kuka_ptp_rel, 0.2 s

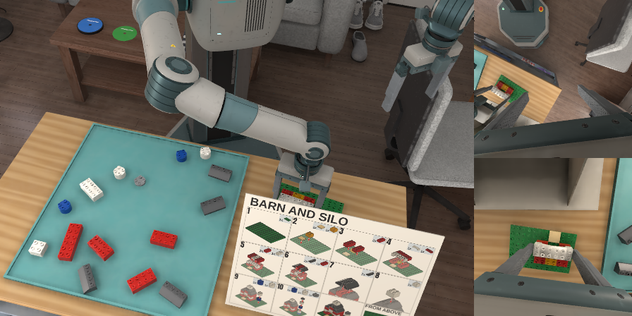R joints 97 7 -110 80 -80 72 106, 646 28 48, 1 0 -100, -58 -81 0, 102. L joints 114 55 -93 106 108 -102 61, 549 331 288, 0 0 -100, -15 99 0, 128. Torso joints 615. Base. Camera 1213 -349 1064, -58 20 -79, 26 96 6

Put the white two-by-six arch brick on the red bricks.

R: PTP_REL {A1 0.03, A2 0.01, A3 -0.01, A4 0.08, A5 -0.02, A6 -0.01, A7 0.08}
R: GRIP(106.0)
L: PTP_REL {A1 0.02, A2 0.05, A3 0.01, A4 0.08, A5 0.01, A6 0.00, A7 0.03}
